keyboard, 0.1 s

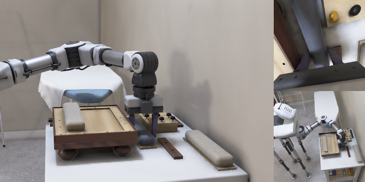R 27 358 1064, 0 100 0, 97 0 24, 58. Base. Camera 384, 0 20 98, 100 -2 0

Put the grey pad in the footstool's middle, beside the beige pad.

> x17
